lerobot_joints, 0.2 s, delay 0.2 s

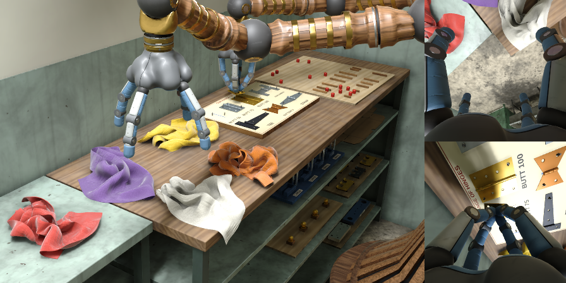R joints 19 76 -85 83 76 -94 -47, 733 7 80, -1 0 -100, -34 94 0, 2, tips 0 -10 179, 12 0 180, 0 12 180, -11 0 179. L joints 19 78 61 80 -71 -116 -2, 519 800 259, 0 0 -100, 0 -100 0, 195, tips 0 110 179, 110 0 179, 0 -110 179, -110 0 179. Torso joints 276. Base. Camera -95 1694 746, 43 -79 -43, -87 -49 2
{"right_j1.pos": 18.9, "right_j2.pos": 76.3, "right_j3.pos": -84.6, "right_j4.pos": 82.8, "right_j5.pos": 75.9, "right_j6.pos": -93.6, "right_j7.pos": -46.9, "right_grip.pos": 1, "right_thumb_x.pos": 0.0, "right_thumb_y.pos": -10.1, "right_thumb_z.pos": 179.2, "right_index_x.pos": 11.8, "right_index_y.pos": 0.0, "right_index_z.pos": 179.7, "right_middle_x.pos": -0.1, "right_middle_y.pos": 11.9, "right_middle_z.pos": 179.7, "right_ring_x.pos": -11.4, "right_ring_y.pos": 0.3, "right_ring_z.pos": 179.3, "left_j1.pos": 19.0, "left_j2.pos": 77.8, "left_j3.pos": 60.9, "left_j4.pos": 80.3, "left_j5.pos": -71.1, "left_j6.pos": -115.6, "left_j7.pos": -1.7, "left_grip.pos": 100, "left_thumb_x.pos": 0.0, "left_thumb_y.pos": 109.7, "left_thumb_z.pos": 178.8, "left_index_x.pos": 109.8, "left_index_y.pos": 0.0, "left_index_z.pos": 178.8, "left_middle_x.pos": 0.0, "left_middle_y.pos": -109.8, "left_middle_z.pos": 178.8, "left_ring_x.pos": -109.8, "left_ring_y.pos": 0.0, "left_ring_z.pos": 178.8, "t1.pos": 275.8, "forward.pos": 0.0, "left.pos": 0.0, "turn_left.pos": 0.0}

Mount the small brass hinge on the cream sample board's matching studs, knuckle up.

{"right_j1.pos": 7.6, "right_j2.pos": 77.8, "right_j3.pos": -84.7, "right_j4.pos": 74.4, "right_j5.pos": 76.8, "right_j6.pos": -91.4, "right_j7.pos": -59.2, "right_grip.pos": 0, "right_thumb_x.pos": 0.0, "right_thumb_y.pos": -3.8, "right_thumb_z.pos": 175.7, "right_index_x.pos": 2.7, "right_index_y.pos": 0.1, "right_index_z.pos": 174.6, "right_middle_x.pos": 0.2, "right_middle_y.pos": 2.9, "right_middle_z.pos": 174.7, "right_ring_x.pos": -2.2, "right_ring_y.pos": -0.1, "right_ring_z.pos": 174.0, "left_j1.pos": 19.0, "left_j2.pos": 77.8, "left_j3.pos": 60.8, "left_j4.pos": 80.3, "left_j5.pos": -71.1, "left_j6.pos": -115.6, "left_j7.pos": -1.7, "left_grip.pos": 100, "left_thumb_x.pos": 0.0, "left_thumb_y.pos": 109.7, "left_thumb_z.pos": 178.8, "left_index_x.pos": 109.8, "left_index_y.pos": 0.0, "left_index_z.pos": 178.8, "left_middle_x.pos": 0.0, "left_middle_y.pos": -109.8, "left_middle_z.pos": 178.8, "left_ring_x.pos": -109.8, "left_ring_y.pos": 0.0, "left_ring_z.pos": 178.8, "t1.pos": 275.5, "forward.pos": -0.1, "left.pos": 0.0, "turn_left.pos": 0.0}
